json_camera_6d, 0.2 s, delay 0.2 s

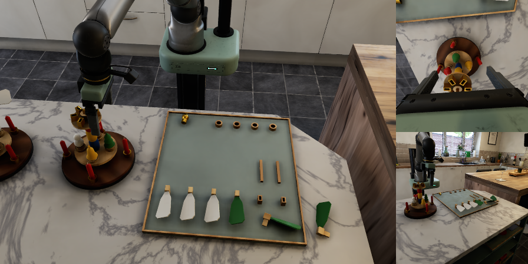R -250 -45 912, -9 70 71, -8 71 -70, 110. Base. Camera 1699, 0 -70 -72
{"arm": {"position": [-0.250, -0.045, 0.912], "rotation": [0.992, 0.125, 0.007, -0.084, 0.706, -0.703], "gripper": 0.110}, "base": [0.000, 0.000, 0.000]}

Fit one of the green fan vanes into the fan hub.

{"arm": {"position": [-0.164, -0.005, 0.903], "rotation": [0.958, 0.086, 0.272, 0.139, 0.692, -0.708], "gripper": 0.110}, "base": [0.000, 0.000, 0.000]}
